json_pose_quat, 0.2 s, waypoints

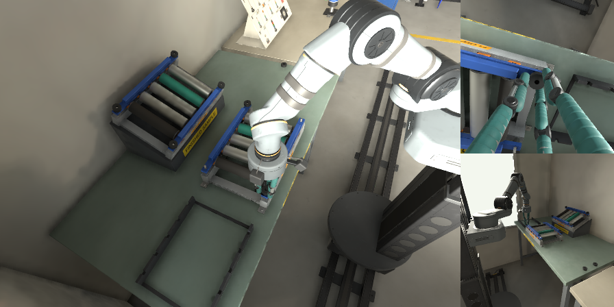R 468 383 97, 0 0 -100, -85 53 0, 27. Base. Camera 333 738 799, 34 -49 -80, -88 -46 -10
{"arm": {"position": [0.468, 0.383, 0.097], "rotation": [0.000, 0.484, -0.875, 0.001], "gripper": 0.027}, "base": [0.000, 0.000, 0.000]}

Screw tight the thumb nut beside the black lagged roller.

{"arm": {"position": [0.468, 0.383, 0.095], "rotation": [0.001, 0.276, -0.961, 0.001], "gripper": 0.020}}
